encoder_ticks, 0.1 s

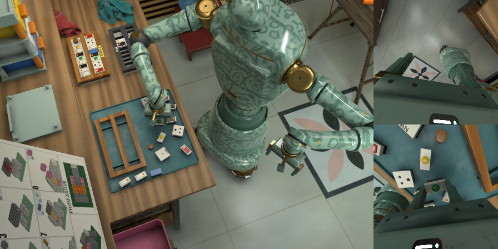R joints 81 35 -84 103 -142 108 -12, 487 -148 840, 2 -1 -100, 69 -72 2, 48. L joints 63 93 -43 135 138 -118 83, 330 379 987, 0 0 -100, 0 -100 0, 110. Torso joints 271. Base. Camera 929 444 2214, -34 -32 -89, -70 72 1
2970,2450,1098,3215,431,3276,1912,48,2762,3102,1561,3584,3616,707,2994,110,271,0,0,2048

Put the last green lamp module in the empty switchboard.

2981,2524,1131,3280,443,3320,1998,37,2762,3101,1563,3585,3617,705,2997,110,271,0,0,2048
